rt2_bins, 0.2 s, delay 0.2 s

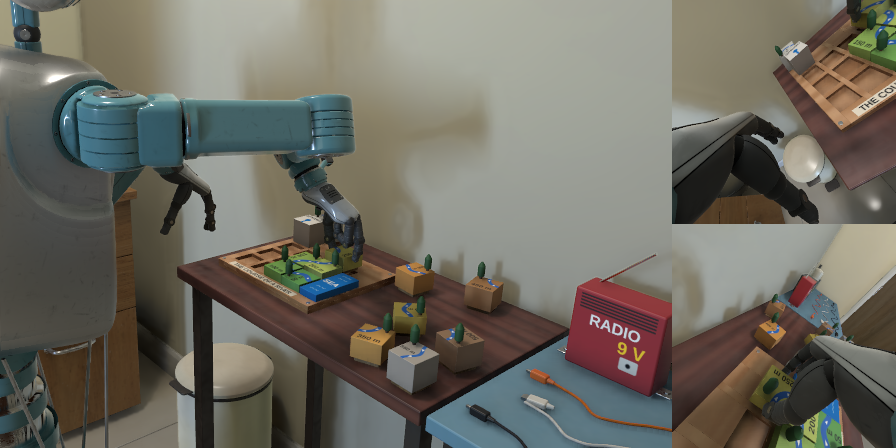R 567 -263 60, 17 -2 -98, -11 -99 0, 30, tips 15 16 124, 14 77 125, 6 44 63. L 435 44 58, -17 0 -99, -99 0 17, 96, tips 15 12 123, 21 -106 124, 4 -106 125. Base. Camera -431 -1052 559, 73 60 -33, 64 -76 5

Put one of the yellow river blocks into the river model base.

0 128 128 124 128 128 128 216 128 128 128 128 128 128 128 128 128 128 128 128 128 128 128 0 128 128 128 128 128 128 128 128 128 128 128 128
